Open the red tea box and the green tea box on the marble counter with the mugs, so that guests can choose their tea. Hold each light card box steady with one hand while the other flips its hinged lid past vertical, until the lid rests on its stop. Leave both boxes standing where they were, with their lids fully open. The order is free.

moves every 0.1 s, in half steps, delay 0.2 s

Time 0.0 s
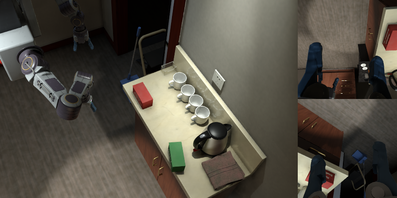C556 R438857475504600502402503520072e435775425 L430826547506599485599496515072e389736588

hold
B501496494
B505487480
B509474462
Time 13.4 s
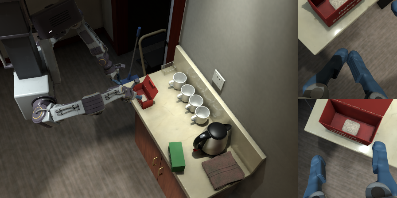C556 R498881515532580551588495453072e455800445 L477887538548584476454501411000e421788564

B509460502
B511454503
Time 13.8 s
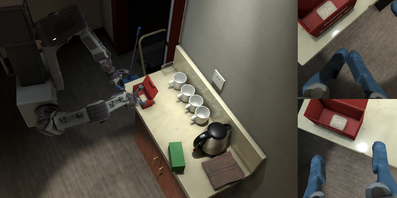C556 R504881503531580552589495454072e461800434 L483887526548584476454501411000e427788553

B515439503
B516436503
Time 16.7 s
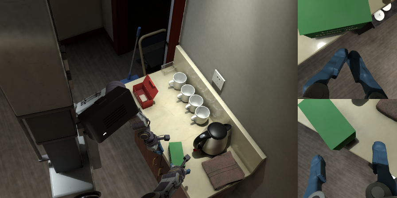C556 R557885407522580556595496468072e517804336 L535890430552584483468501405000e479790452

R506560502510450501500 L514548501499450488500
R503550508510460499500 L514540503497460490500e528548474
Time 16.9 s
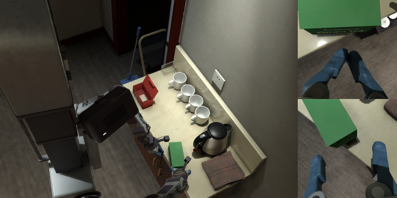C556 R558890407513580559599496484072e519809337 L536894431555583492483501401000e482793448

R501534508 L510526501499474492500e519534491
R500518506504488500500 Le510520499
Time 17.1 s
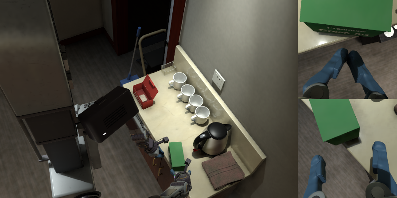C556 R558895407503578562600497499072e521815338 L537898431558582500498501400000e485798444

hold
hold
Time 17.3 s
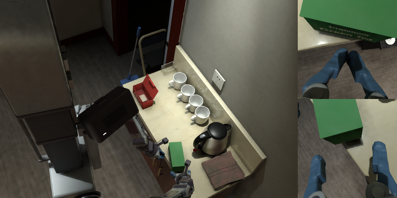C556 R558898407498577564600497506072e522819339 L538901431559581504506500400000e486801443

L500500500500500500500
hold
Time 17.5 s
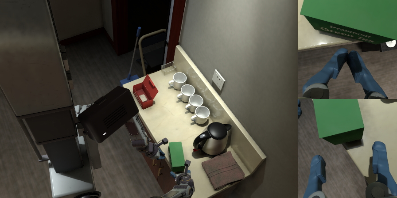C556 R558899408496577564599497510072e522821339 L538902431560580506510500400000e487802443

R499508510 L504504502
R496520524500500498500 L512512503
R495532538 L520520505
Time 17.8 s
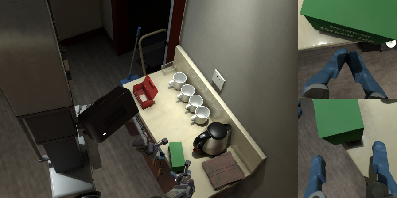C556 R558899408496576564599497510072e522821339 L538902431560580506510500400000e487802443

R495536542 L528522504
R497534536 L530520502
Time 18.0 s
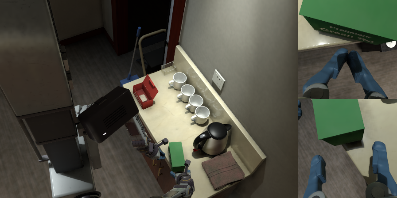C556 R558901409496576564599497510072e522822340 L539902431560580506510500400000e487803443

R496528528 L526514502
R497520520 L520508503
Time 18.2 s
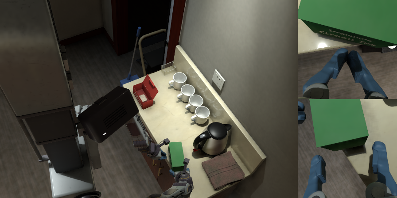C556 R558903413496576564599496510072e522825343 L541904431560580506510500400000e488805443

R499514514 L516502503
R501508508500500500491 L512496501
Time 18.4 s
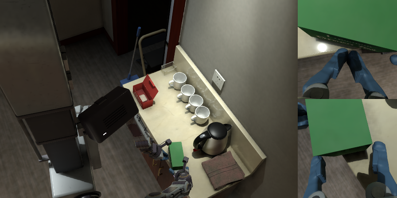C556 R558906415497577564599496510072e522827346 L543906431560580506510500400000e489807443

L506490500
L504482500
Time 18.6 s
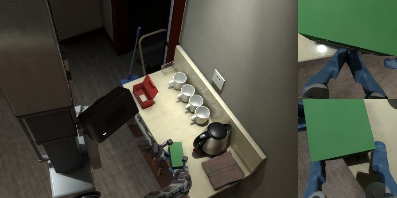C556 R557907417497577564599496510072e522829347 L545906432560580506510500400000e489808443

L502474500
L502466500
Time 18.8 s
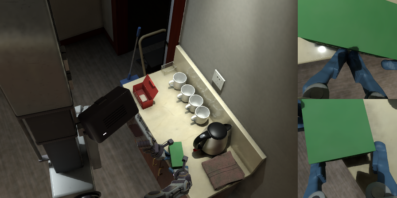C556 R557908417497577564599496510070e522829347 L545905432560580506510500400000e489807443

L502460500
L508456501
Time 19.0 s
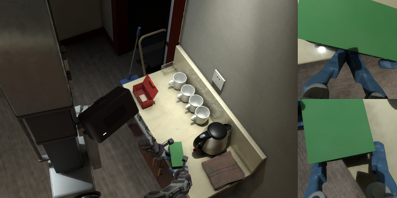C556 R558908417497576564599496510068e522829347 L546904432560580506510500400000e489806443

R498500500500500500493 L520450503500500498500
L534446504500500496500
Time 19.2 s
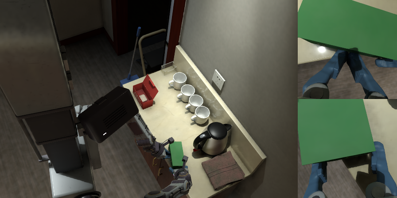C556 R558908417497576564599496510067e522829347 L546900432560580506509500400000e488803444

L544444503500500494500
R500500500 L552448504500500494500
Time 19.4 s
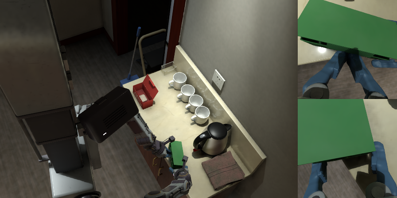C556 R558908417497576564599496510067e522829347 L546898432560580506510500400000e486801444

L559454506502500494500
L563466508502500494500
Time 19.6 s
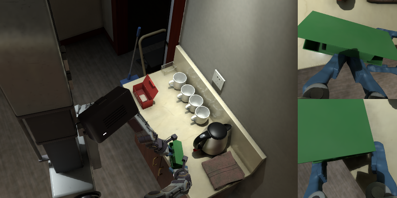C556 R557908417497576564599496510067e522829347 L550892432561579506510500400000e485799444

L565480505501500492500
L561492506
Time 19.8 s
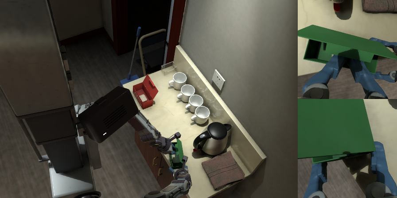C556 R557908417497576564599496510067e522829347 L555888433563578506510500400000e485798444

L552502504500500494500
L540506505
